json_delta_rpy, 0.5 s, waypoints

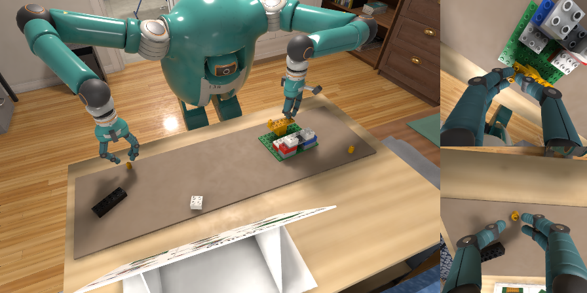R 343 -445 841, 1 1 -100, -6 100 1, 26, tips 0 -22 145, 12 21 147, -12 21 147. L 419 116 863, -3 4 -100, 54 -84 -5, 3, tips 0 10 145, 12 -7 146, -12 -13 147. Base. Camera 1004 -380 1436, -67 26 -70, 41 91 -5

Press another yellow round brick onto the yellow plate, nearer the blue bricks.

{"right": {"position": {"x": -1.1, "y": 0.0, "z": -25.0}, "rotation": {"roll": -0.5, "pitch": 0.1, "yaw": -0.5}, "grip": 0.21, "thumb": {"thumb_x": 0.0, "thumb_y": 0.6, "thumb_z": 0.1}, "index": {"index_x": 0.0, "index_y": -0.1, "index_z": 0.1}, "middle": {"middle_x": 0.0, "middle_y": 0.7, "middle_z": 0.2}}, "left": {"position": {"x": 0.1, "y": 0.1, "z": 13.1}, "rotation": {"roll": 0.0, "pitch": 0.0, "yaw": 0.1}, "grip": 0.12, "thumb": {"thumb_x": 0.0, "thumb_y": 7.9, "thumb_z": 0.2}, "index": {"index_x": 0.0, "index_y": -8.6, "index_z": 0.1}, "middle": {"middle_x": 0.0, "middle_y": -7.4, "middle_z": 0.0}}, "base": {"forward": -0.1, "left": 0.0, "turn_left": 0.0}}
